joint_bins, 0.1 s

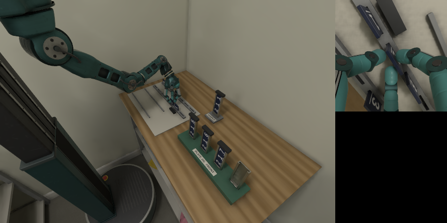R joints -26 36 59 -47 -95 -106, 543 115 901, -9 -17 -98, -55 83 -10, 17, tips 0 -17 152, 14 8 153, -15 9 152. Torso joints 753. Base. Camera 191 -587 1551, 29 66 -69, 89 -45 -5

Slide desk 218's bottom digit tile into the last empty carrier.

128 128 128 128 128 128 14 128 129 128 127 127 128 129 127 128 128 128 128 128
